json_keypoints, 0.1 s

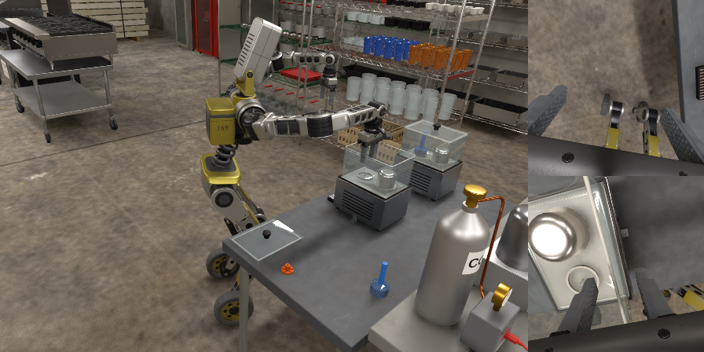R 490 -339 301, 1 1 -100, -89 -46 -1, 45. L 513 206 380, 0 0 -100, 0 -100 0, 110. Base. Camera -296 -1702 998, 22 86 -47, 97 -23 4
{"right": {"points": [489.4, -340.3, 421.3, 519.3, -323.9, 301.8, 461.6, -353.7, 300.9]}, "left": {"points": [513.4, 206.2, 499.6, 513.4, 141.2, 379.6, 513.2, 271.2, 379.6]}, "base": [0.0, 0.0, 0.000]}

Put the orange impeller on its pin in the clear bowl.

{"right": {"points": [484.4, -342.8, 459.0, 514.1, -326.3, 339.4, 456.3, -356.2, 338.6]}, "left": {"points": [513.3, 206.3, 499.8, 513.4, 141.3, 379.8, 513.2, 271.3, 379.8]}, "base": [0.0, 0.1, 0.000]}
